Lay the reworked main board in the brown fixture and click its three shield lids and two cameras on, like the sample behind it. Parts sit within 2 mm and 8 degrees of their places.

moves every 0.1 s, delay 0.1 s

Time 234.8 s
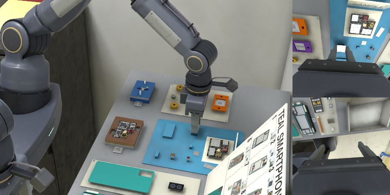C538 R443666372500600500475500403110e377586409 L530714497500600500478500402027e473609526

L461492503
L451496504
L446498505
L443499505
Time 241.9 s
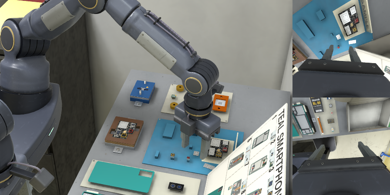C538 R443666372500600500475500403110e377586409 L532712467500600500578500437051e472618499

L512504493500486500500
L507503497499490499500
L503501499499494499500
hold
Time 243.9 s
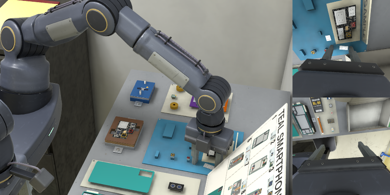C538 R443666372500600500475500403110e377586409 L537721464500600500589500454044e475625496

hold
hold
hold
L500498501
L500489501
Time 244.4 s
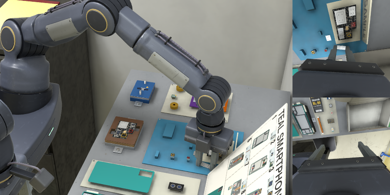C538 R443666372500600500475500403110e377586409 L537720464500600500589500454028e475625496

L498479502500501500490
L492479505500507500500
L485484508500513500500
L477490511500517500500
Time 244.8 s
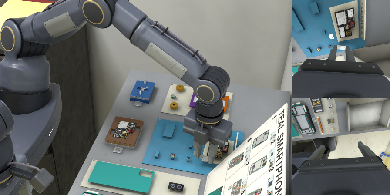C538 R443666372500600500475500403110e377586409 L534713466500600500584500445028e472619498

L470494514500518500500
L467497516500518500500
L467499517500518501500
L467500517500518501500
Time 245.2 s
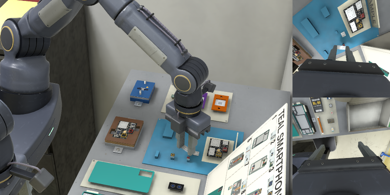C538 R443666372500600500475500403110e377586409 L520711472500600500565500424028e465607505

L467499516500518500500
L467499516501518500500
L466499516501518500500
L466499517500518500500
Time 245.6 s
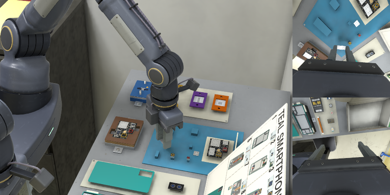C538 R443666372500600500475500403110e377586409 L506711478501600500542500409028e459599511

L467499517500518501500
L467500517500518501500
L467500516500518500500
L467500516500518500500
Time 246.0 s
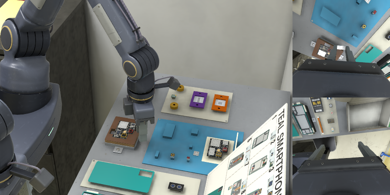C538 R443666372500600500475500403110e377586409 L491712484500600500515500401028e453594519

L468502516500518500500
L472503514500519500500
L478504510500518500500
L487503507501514501500
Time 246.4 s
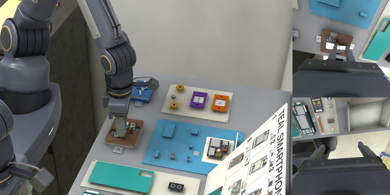C538 R443666372500600500475500403110e377586409 L479713490501600500487500401028e449591524

L493503504501510501500
L496502502500505500500
hold
hold
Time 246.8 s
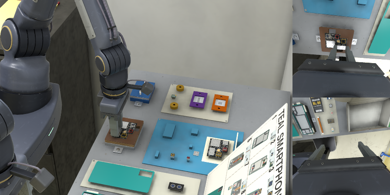C538 R443666372500600500475500403110e378586409 L477714490500600500478500402028e449591525

L500499501
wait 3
L499501501
L500503501500501500500
L500504501
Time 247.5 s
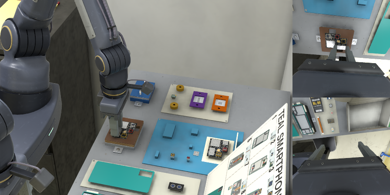C538 R443666372500600500475500403110e377586409 L477714490500600500478500402028e450591524

L499503501
L499501501
L500500501499500500510
L500500501500500500504
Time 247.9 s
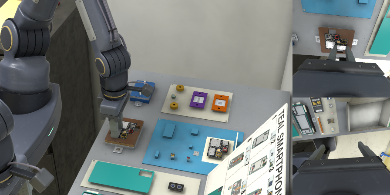C538 R443666372500600500475500403110e377586409 L477715491500600500477500403028e450591524

L499499501
L500497500
L501495500
L501496500
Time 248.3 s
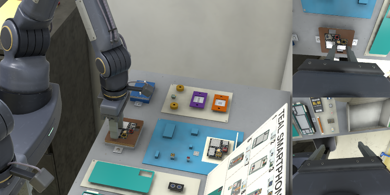C538 R443666372500600500475500403110e377586409 L478715490500600500477500403032e450591524

L500498501
hold
L499499501499500500468
hold
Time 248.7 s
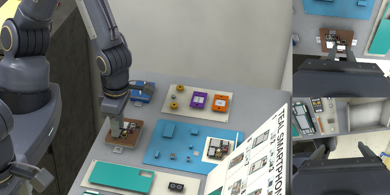C538 R443666372500600500475500403110e377586409 L478714490500600500477500403025e450591525

hold
hold
L499500501
L499502501
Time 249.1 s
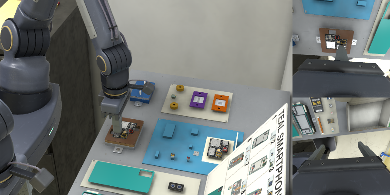C538 R443666372500600500475500403110e377586409 L478714490500600500477500403000e450591525

L499504501
L499505501
L499505501
L499506502
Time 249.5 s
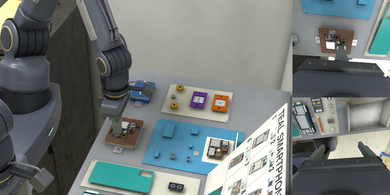C538 R443666372500600500475500403110e377586409 L478715490500600500477500403000e451591524

L499508502
L499510503
L498511503
hold
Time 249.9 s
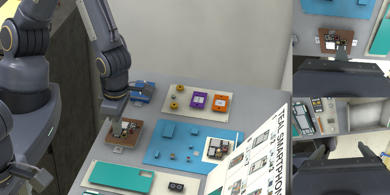C538 R443666372500600500475500403110e378586409 L478716490501600499477499403000e451591524

hold
L499502502
L501495501501500501527
L510489498
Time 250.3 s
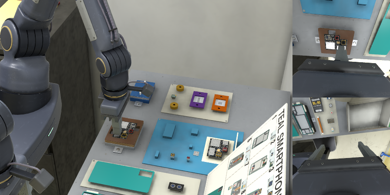C538 R443666372500600500475500403110e378586409 L478715490500600500477500403000e450591525

L520487494
L532492490
L541496488
L545498487
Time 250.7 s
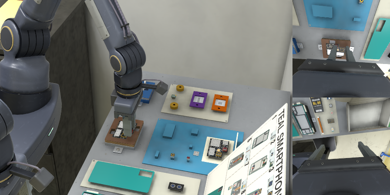C538 R443666372500600500475500403110e377586409 L492711487500600500477500403027e455594524

L545499487
L546499486
L546499486
L545500487
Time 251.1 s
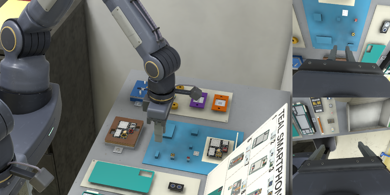C538 R443666372500600500475500403110e377586409 L512711481499600500477500403027e465603519

L544502488
L537503489
L529503491
L519503494
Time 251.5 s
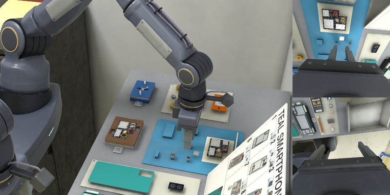C538 R443666372500600500475500403110e377586409 L529712476499600500477500403027e474613514

L509502498500499499500
L503501500
hold
hold
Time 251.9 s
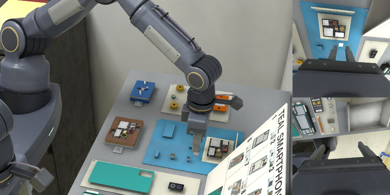C538 R443666372500600500475500403110e377586409 L532713476500600500478500402027e476615513

hold
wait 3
L499507501500501500500
L499514502499502500500
L499516502
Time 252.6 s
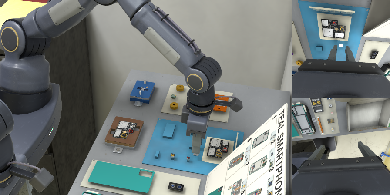C538 R443666372500600500475500403110e377586409 L532717476500600500476500403027e476616513

L499512501
L499507501
L500503501
hold
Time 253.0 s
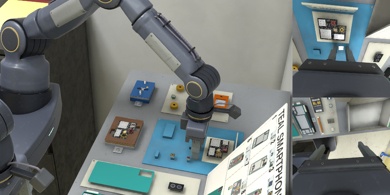C538 R443666372500600500475500403110e377586409 L532720476500600500476500403027e478618512

hold
L499499501500500500482
hold
hold
hold
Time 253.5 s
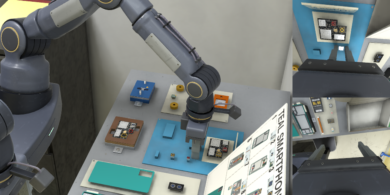C538 R443666372500600500475500403110e377586409 L532720476500600500476500403016e478618512

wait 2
L499498501500500500493
L499489501
L498480501
L490479506
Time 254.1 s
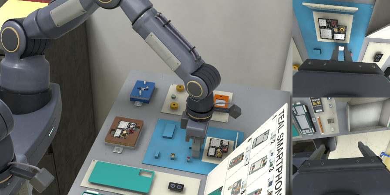C538 R443666372500600500475500403110e377586409 L532717476500600500476500403016e476616513

L479485513
L467490520
L458494524
L453497527500499500500
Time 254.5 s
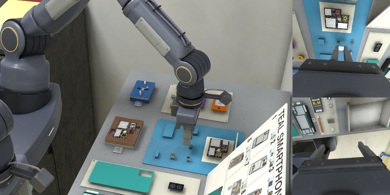C538 R443666372500600500475500403110e377586409 L521712482500600500476500403016e468605520

L452499528
L453501528
L456502526
L461503523
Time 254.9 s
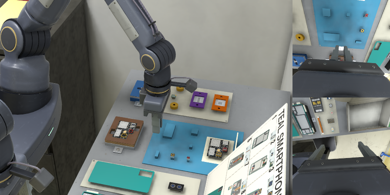C538 R443666372500600500475500403110e377586409 L500712493500600499477500403016e457595528

L469504518
L480504511
L489503507
hold
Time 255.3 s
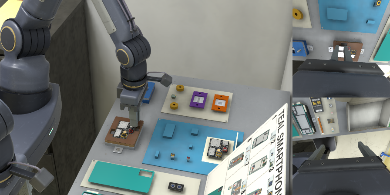C538 R443666372500600500475500403110e377586409 L489713499500600500477500403016e453592530

L499500501
hold
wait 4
L499502501500499500500
L499504501
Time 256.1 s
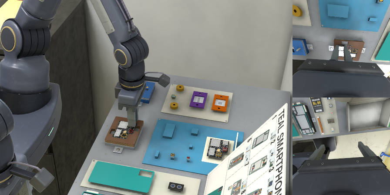C538 R443666372500600500475500403110e377586409 L488714499500600500477500403016e453592530

L499504501
L499502501
L499501501
L499501501500500500510
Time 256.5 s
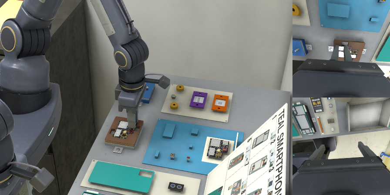C538 R443666372500600500475500403110e377586409 L488715499500600500478500402016e454593530

L499500500500500500504
hold
L499496501
L499494501500500500480
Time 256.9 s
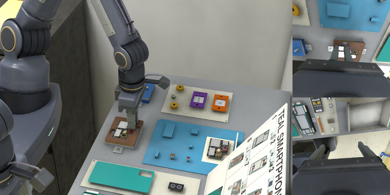C538 R443666372500600500475500403110e377586409 L488715499500600500478500402020e454593530

hold
L500498500
hold
hold
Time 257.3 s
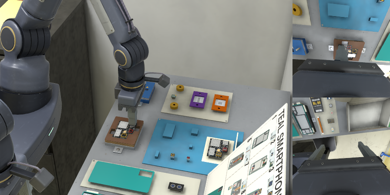C538 R443666372500600500475500403110e377586409 L488714499500600500478500402000e453592530

L499502501
L499504501
L499505501
L499505502
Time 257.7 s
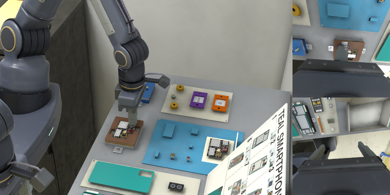C538 R443666372500600500475500403110e377586409 L488715499500600500478500402000e454593529

L498506502
L498508502
L497510502
L497511503
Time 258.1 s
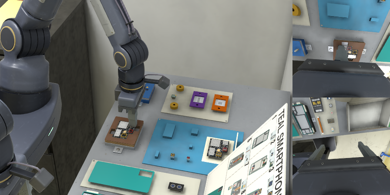C538 R443666372500600500475500403110e378586409 L488716499500600500478500402000e454593529

hold
hold
L498503502
L500495500501500501519
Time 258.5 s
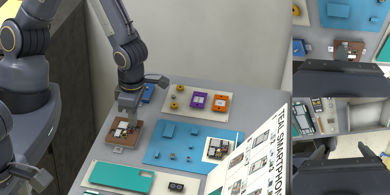C538 R443666372500600500475500403110e378586409 L488716499500600500478500402000e454593529

L507490493
L517487485
L527491477
L534496471
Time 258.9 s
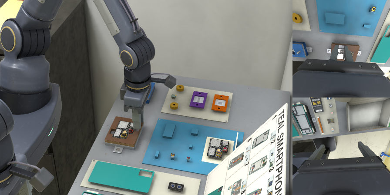C538 R443666372500600500475500403110e377586409 L496712493500600500478500402019e456594527

L538498467
L539499466
L538500466
L536500468499500499500
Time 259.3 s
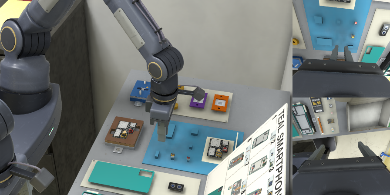C538 R443666372500600500475500403110e377586409 L513711478499600501478501402019e466604516

L531501473
L524501479
L516501487
L508500494
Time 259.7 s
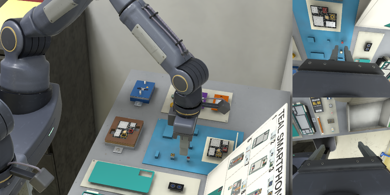C538 R443666372500600500475500403110e377586409 L525712469500600500478500402019e472612510

L503500498
hold
hold
hold
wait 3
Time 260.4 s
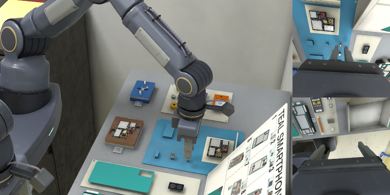C538 R443666372500600500475500403110e377586409 L526712468500600500478500402019e472613509

L500504502
L500510503
L500512503
L499509502
L499506501
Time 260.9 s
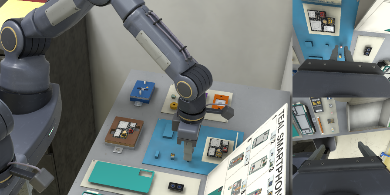C538 R443666372500600500475500403110e377586409 L526716469500600500478500402019e474615509

hold
hold
L499500501500500500481
hold
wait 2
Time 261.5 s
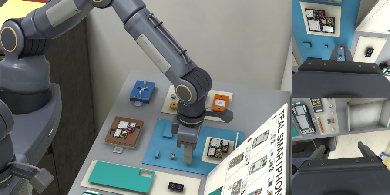C538 R443666372500600500475500403110e377586409 L526718469500600500478500402019e474615508

hold
hold
L500499501
hold
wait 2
